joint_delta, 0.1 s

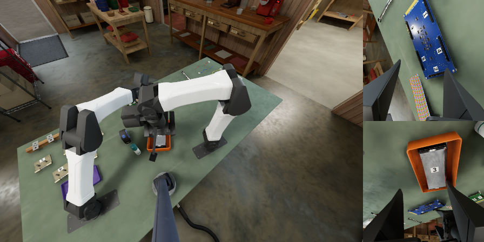R joints 68 -5 104 82 110 93, 168 -77 140, 31 -14 -94, 41 91 0, 75. L joints 48 43 69 23 88 95, 444 -195 100, 46 -55 -70, -53 46 -71, 75. Camera -97 -34 634, 50 -27 -83, -48 -88 0

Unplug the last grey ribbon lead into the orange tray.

done
